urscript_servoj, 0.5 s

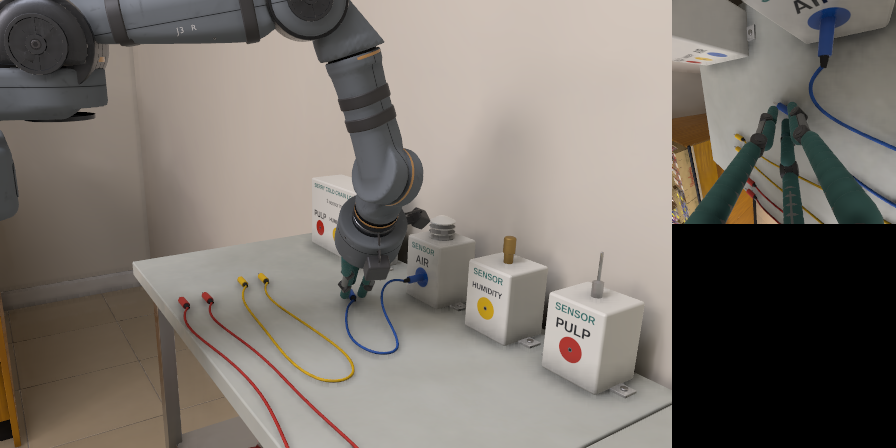R joints 15 6 72 90 56 50 44, 640 -1 27, 21 59 -77, 68 -66 -32, 19. Torso joints 886. Base. Camera 133 -790 403, 49 83 -27, 86 -51 1
servoj([0.2585, 0.1019, 1.2640, 1.5645, 0.9702, 0.8692, 0.7751])
rq_move(217)
set_torso([0.886])
set_base([0.000, 0.000, 0.0000])

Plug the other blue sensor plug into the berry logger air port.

servoj([0.2509, 0.1005, 1.2985, 1.5325, 0.9866, 0.8629, 0.7723])
set_base([0.000, 0.000, -0.0001])
